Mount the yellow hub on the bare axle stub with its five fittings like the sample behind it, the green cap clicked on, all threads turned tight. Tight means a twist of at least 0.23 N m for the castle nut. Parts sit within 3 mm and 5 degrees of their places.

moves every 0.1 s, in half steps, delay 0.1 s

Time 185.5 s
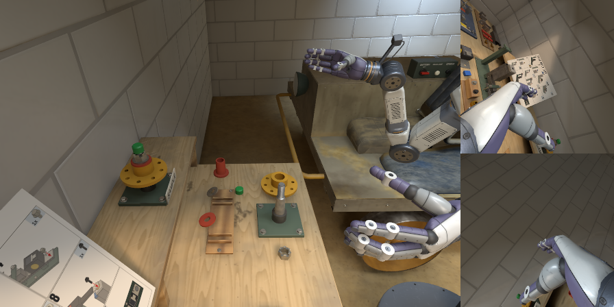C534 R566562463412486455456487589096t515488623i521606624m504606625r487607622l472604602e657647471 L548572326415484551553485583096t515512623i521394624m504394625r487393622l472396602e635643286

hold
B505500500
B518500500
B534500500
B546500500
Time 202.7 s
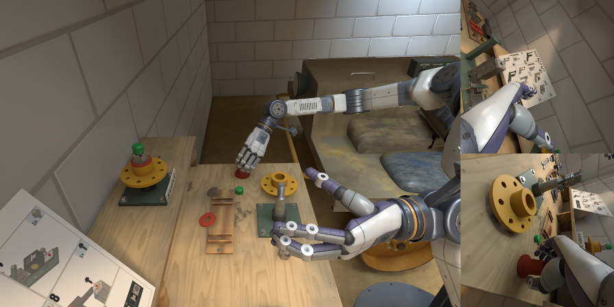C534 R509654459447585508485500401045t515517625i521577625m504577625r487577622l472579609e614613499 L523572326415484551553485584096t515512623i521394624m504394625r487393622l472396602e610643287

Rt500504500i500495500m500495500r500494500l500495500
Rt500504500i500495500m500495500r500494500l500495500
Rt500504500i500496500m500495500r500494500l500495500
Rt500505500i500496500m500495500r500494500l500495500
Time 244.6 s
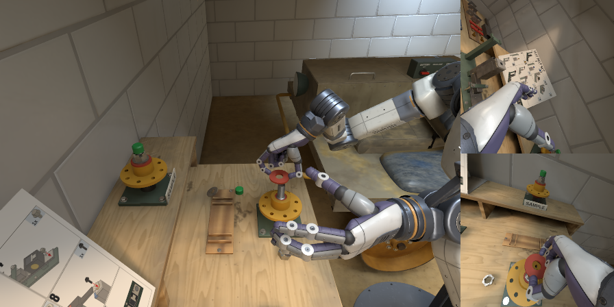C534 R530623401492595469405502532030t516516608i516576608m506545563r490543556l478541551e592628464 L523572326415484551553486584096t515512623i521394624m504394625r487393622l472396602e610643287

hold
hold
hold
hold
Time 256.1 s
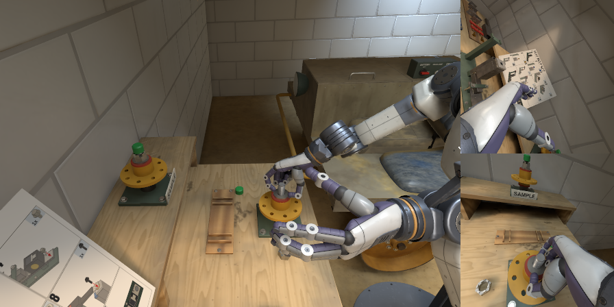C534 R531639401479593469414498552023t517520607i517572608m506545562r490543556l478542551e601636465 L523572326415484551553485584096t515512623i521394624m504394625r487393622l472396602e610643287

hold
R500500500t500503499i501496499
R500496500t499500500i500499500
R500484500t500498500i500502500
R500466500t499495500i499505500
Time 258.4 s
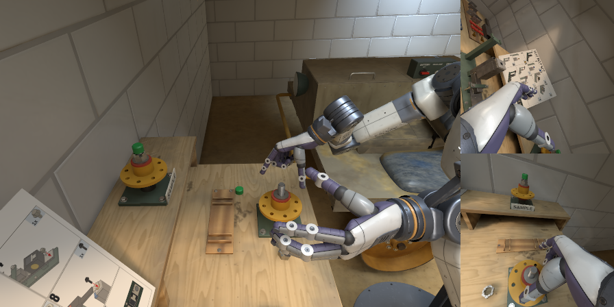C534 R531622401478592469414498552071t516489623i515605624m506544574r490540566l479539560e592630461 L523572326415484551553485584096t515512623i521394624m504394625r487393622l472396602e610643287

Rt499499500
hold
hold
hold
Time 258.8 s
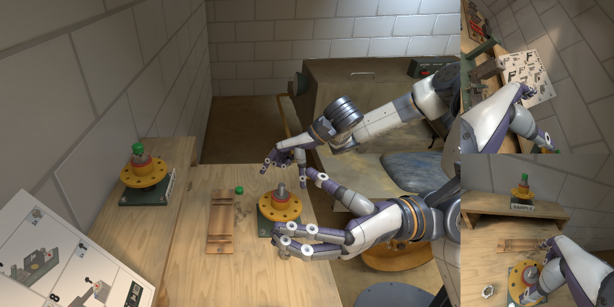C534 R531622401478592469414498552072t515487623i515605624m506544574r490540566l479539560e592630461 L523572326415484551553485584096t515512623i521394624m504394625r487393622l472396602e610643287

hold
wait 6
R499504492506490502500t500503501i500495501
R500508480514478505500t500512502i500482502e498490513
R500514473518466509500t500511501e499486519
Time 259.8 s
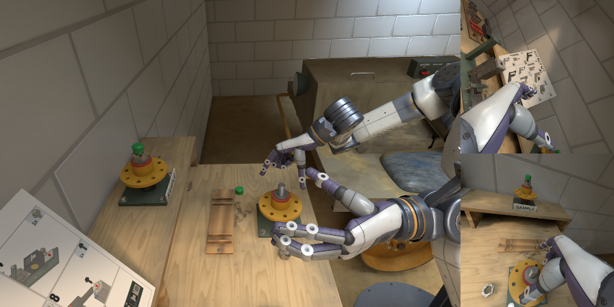C534 R531623399479593471412495547069t515489623i515602624m506544574r490540566l479539560e592630461 L523572326415484551553485584096t515512623i521394624m504394625r487393622l472396602e610643287

R500518466522458511500t500513500i500486500
R501518461525454511500t500510500i500489500
R501518461526452512500t500512500i500488500
R501520461526452512500t500513500i500495500
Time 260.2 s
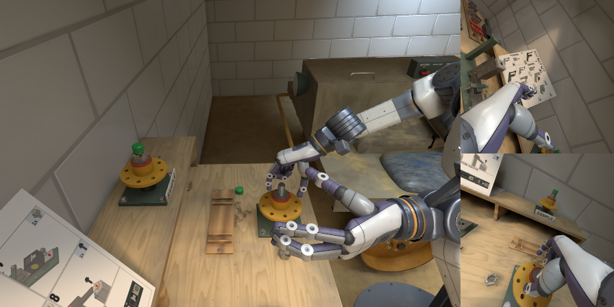C534 R531626392480596481403482515043t515505625i515582625m506544574r490540566l479539560e592627465 L523572326415484551553485584096t515512623i521394624m504394625r487393622l472396602e610643287

R502522460526452512500t500511500i500495500
R502520460526450512500t500502500i500495500
R501520461526450512500t501514498i502480496m500500498r500500498l500501498e489478512
R501520461525452513500t500501500i500497500m500500501r499500500l500501500e487478508
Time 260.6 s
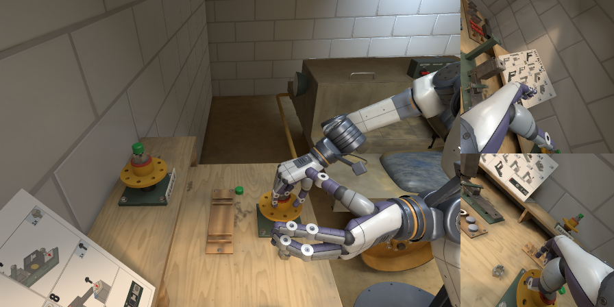C534 R532631384476597493407475474028t515515625i515574625m506544574r490540566l479539560e590624467 L523572326415484551553485584096t515512623i521394624m504394625r487393622l472396602e610643287

R501520461525452513500t501517497i501488497m500500499r500500499l500500499
R504520461525452511500t499496501i498511502m500500501r500500501l500500501
R503522462526452512500
R502528467526452512500
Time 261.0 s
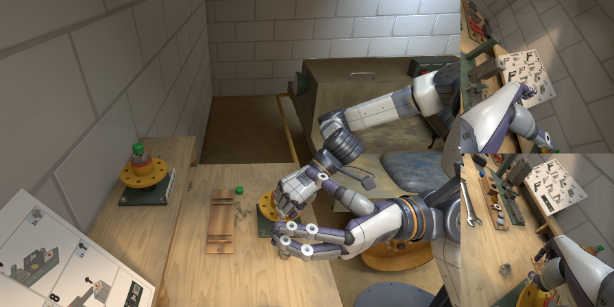C534 R532635375468595502426476438017t515524624i516569625m506544574r490540565l478539559e587620467 L523572326415484551553485584096t515512623i521394624m504394625r487393622l472396602e610643287

R503534472526450512500i500503500
R504538481526452512500
R503540490526452512500
R501540496525454511500
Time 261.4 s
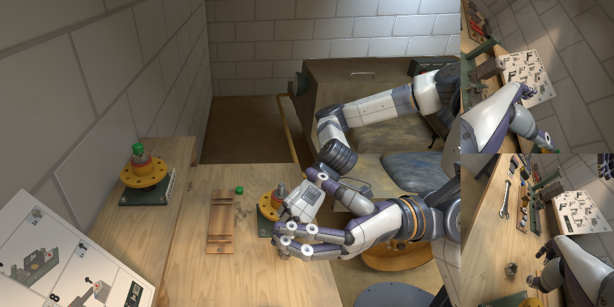C534 R532643370458590507456486411026t514518625i515575625m506544574r490540566l478539560e584615467 L523572326415484551553485584096t515512623i521394624m504394625r487393622l472396602e610643287

R501536498522458511500
R502530501517468507500
R502520501512478504500e492480507
R502510501506488502500
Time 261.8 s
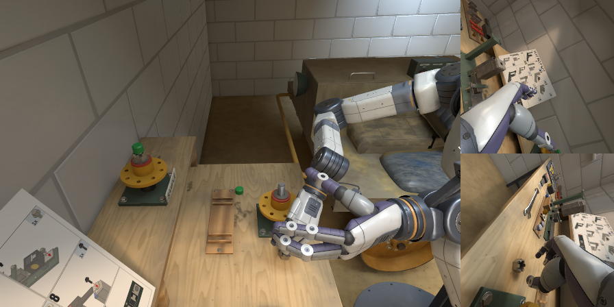C534 R532650370449586508483499401026t514518625i515575625m506544574r490540566l478539560e582611469 L523572326415484551553485584096t515512623i521394624m504394625r487393622l472396602e610643287

R500502500
hold
hold
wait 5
R500524500
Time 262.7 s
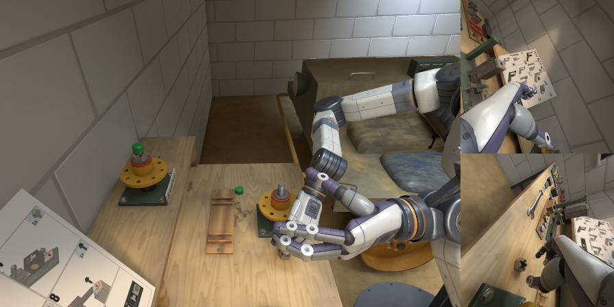C534 R532651370449586507486500401026t514518625i515575625m506544574r490540566l478539560e581609469 L523572326415484551553485584096t515512623i521394624m504394625r487393622l472396602e610643287

R502546501
R502548501
R500538500500498500500
R500522500
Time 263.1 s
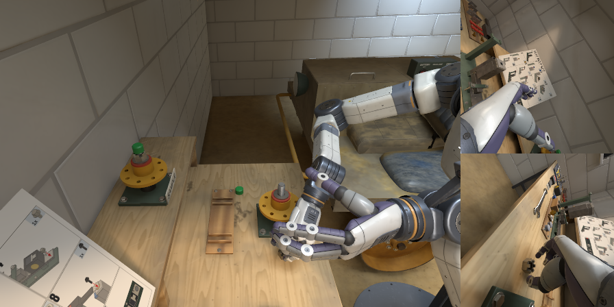C534 R532658370449586507486500401026t514518625i515575625m506544574r490540566l478539560e583613469 L523572326415484551553485584096t515512623i521394624m504394625r487393622l472396602e610643287

hold
hold
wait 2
Rt501507500i500495500
hold
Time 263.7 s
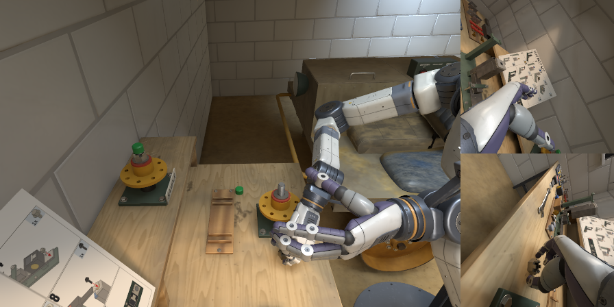C534 R532661370449586507487500401026t514518625i515575625m506544574r490540566l478539560e584614469 L523572326415484551553485584096t515512623i521394624m504394625r487393622l472396602e610643287

Rt501507500i500495500
Rt500506500i500495500
Rt500505500i500495500
Rt500501500i500495500
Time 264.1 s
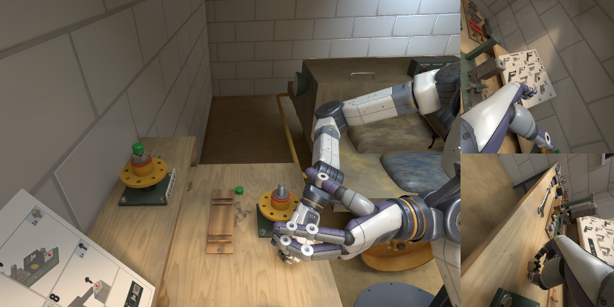C534 R532661370449586507487500401015t515526625i515569626m506544574r490540566l478539560e584614469 L523572326415484551553485584096t515512623i521394624m504394625r487393622l472396602e610643287

Rt500505498i500495499
Rt500511496i501490497m500500497r500500497l501500498
R500498500t501517495i502487496
R500486500t501515496i502487496m500500497r500500497l501501497
R500468500i502486496m500500497r500500497
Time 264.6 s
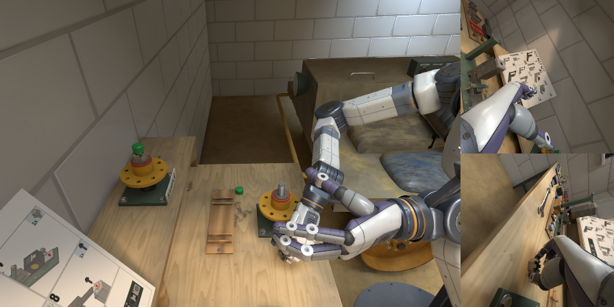C534 R532661370449586507487500401013t515528624i515568625m506544572r490540564l479539558e584614469 L523572326415484551553485584096t515512623i521394624m504394625r487393622l472396602e610643287

R500444500m500500497l501500498
R500422500m500500497r500500497l500500498
R499408502
R500398507m500500497r500501497l500500498
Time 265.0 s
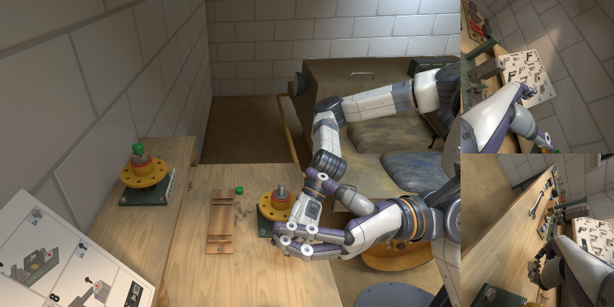C534 R532649370449586507487500401013t515528624i515567625m507544568r490540561l479540555e581609470 L523572326415484551553485584096t515512623i521394624m504394625r487393622l472396602e610643287

R500402527500504500500
R501410550500506500500m500500497r500501497l500501498e502444541
R502430576500510500500
R501448590500512500500
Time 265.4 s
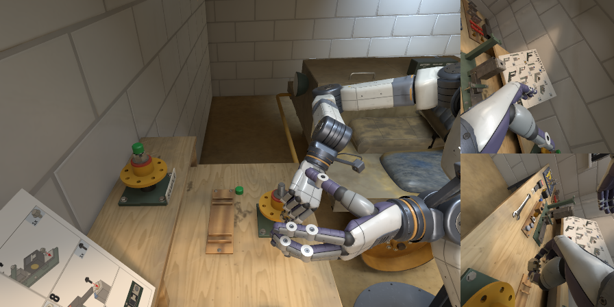C534 R532628376449585508485500401013t515528624i515567625m507544565r490541558l479540553e579598475 L523572326415484551553485584096t515512623i521394624m504394625r487393622l472396602e610643287

R500464594501512498500m500501498r499501499l500501498
R501474587501512498500
R499496562500510500500
R500516534500508500500
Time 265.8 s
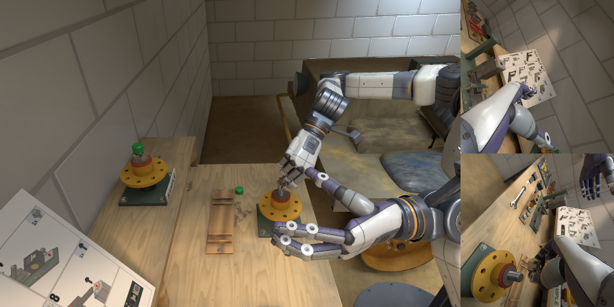C534 R533619396450586513476500403013t515528624i515567625m507545563r490542556l478542551e589591489 L523572326415484551553485583096t515512623i521394624m504394625r487393622l472396602e610643287

R501516513
R499506502
hold
hold
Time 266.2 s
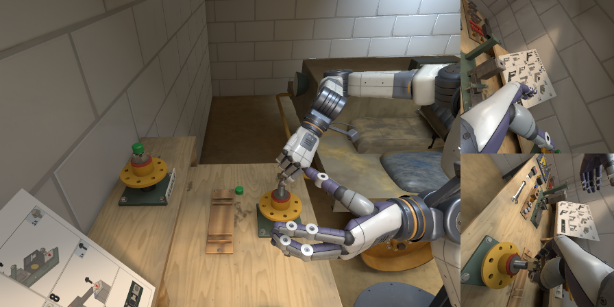C534 R532622400450586514472500404013t515528624i515567625m507545562r490542556l478542551e592592492 L523572326415484551553485584096t515512623i521394624m504394625r487393622l472396602e610643287

hold
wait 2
R502506501498500503500
R503512502496500505500
R503516502
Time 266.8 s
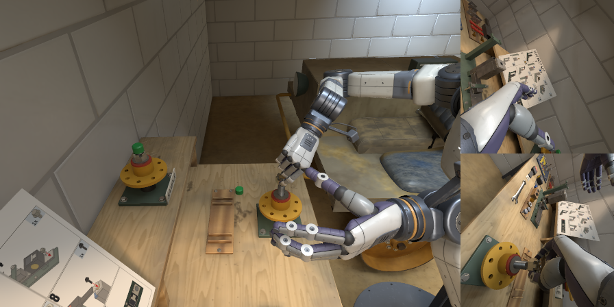C534 R533622400450585514472499404013t515528624i515567625m507545562r490542556l478542551e592593492 L523572326415484551553485584096t515512623i521394624m504394625r487393622l472396602e610643287

R502518501
R500524500
R498528499
R500526500
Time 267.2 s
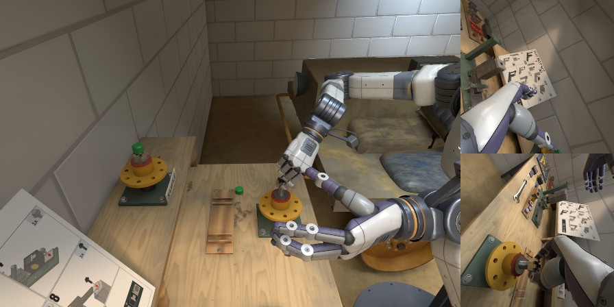C534 R533626401449585513472498404013t515528624i515567625m507545562r490542556l478542551e594595493 L523572326415484551553485584096t515512623i521394624m504394625r487393622l472396602e610643287

R500522500
R500512500
R500504500
hold
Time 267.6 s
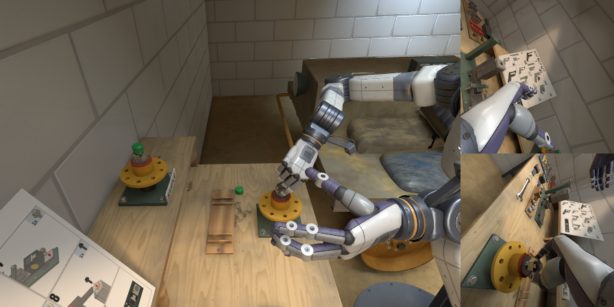C534 R533631401449585513472498404013t515528624i515567625m507545562r490542556l478542551e595597493 L523572326415484551553485584096t515512623i521394624m504394625r487393622l472396602e610643287

hold
Rt501507499i501493499
R500500500t501500500i500499500
R500498497t500498500i500502500
R496500495500500497500t500496500i500504500
R492500491499500484500t500489500i500511500m500499503r500499502l500499501
R488498486500502470500t500478499i500518500m500499507r501497503l501497503
